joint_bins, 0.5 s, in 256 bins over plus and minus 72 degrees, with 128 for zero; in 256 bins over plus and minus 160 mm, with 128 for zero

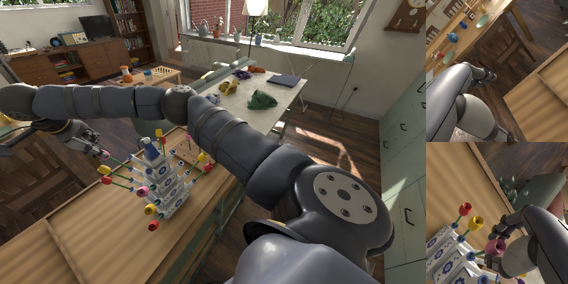R joints 92 8 -84 65 68 -102 32, 602 -64 325, -35 -45 -82, 88 14 -45, 20, tips 15 28 125, 24 63 125, 6 63 126, -10 42 56, -22 42 51. L joints 81 58 -47 109 69 -99 41, 534 295 454, 0 0 -100, -100 0 0, 96, tips 15 12 123, 21 -106 124, 4 -106 125, -13 -107 122, -28 -104 102. Torso joints 826. Base. Head -46 43. Camera 108 -59 703, 51 -52 -68, -72 -70 0

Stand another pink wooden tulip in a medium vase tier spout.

128 128 128 128 128 128 128 78 128 115 130 129 137 129 128 137 130 128 127 128 128 128 128 128 128 128 128 128 128 128 255 128 128 128 128 128 128 128 128 128 128 128 128 128 128 128 128 128 128 128 128 128
